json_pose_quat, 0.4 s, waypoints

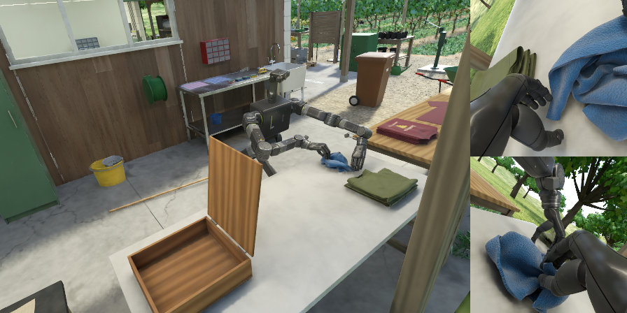R 529 52 52, 56 26 -79, 71 33 62, 4, tips 15 34 125, 21 55 126, 4 52 126, -13 50 122, -28 55 110. L 699 107 23, 5 -3 -100, -34 94 -5, 50, tips 15 -14 124, 21 -79 125, 4 -79 125, -12 -80 122, -27 -82 110. Base. Camera 1552 -1349 982, -74 48 -47, 58 81 -9
{"right": {"position": [0.529, 0.052, 0.052], "rotation": [0.176, 0.509, 0.797, 0.274], "gripper": 0.004, "thumb": [0.015, 0.034, 0.125], "index": [0.021, 0.055, 0.126], "middle": [0.004, 0.052, 0.126], "ring": [-0.013, 0.050, 0.122], "little": [-0.028, 0.055, 0.110]}, "left": {"position": [0.699, 0.107, 0.023], "rotation": [0.021, -0.171, 0.985, -0.019], "gripper": 0.050, "thumb": [0.015, -0.014, 0.124], "index": [0.021, -0.079, 0.125], "middle": [0.004, -0.079, 0.125], "ring": [-0.012, -0.080, 0.122], "little": [-0.027, -0.082, 0.110]}, "base": [0.000, 0.000, 0.000]}

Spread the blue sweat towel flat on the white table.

{"right": {"position": [0.529, 0.052, 0.053], "gripper": 0.000, "thumb": [0.015, 0.042, 0.124], "index": [0.021, 0.048, 0.125], "middle": [0.004, 0.047, 0.125], "ring": [-0.013, 0.047, 0.122], "little": [-0.027, 0.049, 0.109]}, "left": {"position": [0.700, 0.107, 0.023], "middle": [0.004, -0.080, 0.125]}}
